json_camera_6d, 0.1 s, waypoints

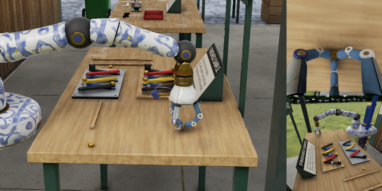R 128 104 1558, 0 94 33, 48 -29 83, 13, tips 0 -15 132, 12 8 132, -13 7 132. Base. Camera 1491, 0 -94 -34
{"arm": {"position": [0.128, 0.104, 1.558], "rotation": [-0.877, -0.157, 0.455, 0.481, -0.290, 0.827], "gripper": 0.013, "thumb": [0.000, -0.015, 0.132], "index": [0.012, 0.008, 0.132], "middle": [-0.013, 0.007, 0.132]}, "base": [0.000, 0.000, 0.000]}

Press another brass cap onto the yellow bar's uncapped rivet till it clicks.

{"arm": {"position": [0.118, 0.078, 1.570], "rotation": [-0.881, -0.157, 0.447, 0.474, -0.293, 0.831], "gripper": 0.000, "thumb": [0.000, 0.005, 0.116], "index": [-0.013, -0.007, 0.106], "middle": [0.012, -0.007, 0.106]}, "base": [0.000, 0.000, 0.000]}
